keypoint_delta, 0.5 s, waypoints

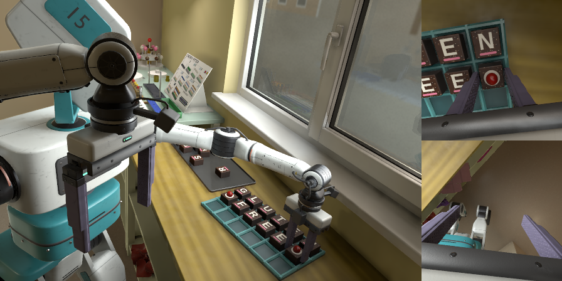R -118 356 435, 0 100 0, -49 0 -87, 128. L 333 692 762, 0 100 -1, 58 -1 -81, 51. Base. Camera 726, 4 42 91, 99 -10 0

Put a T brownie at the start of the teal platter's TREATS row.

R500500500 L498473502500501501500501500 B500500500
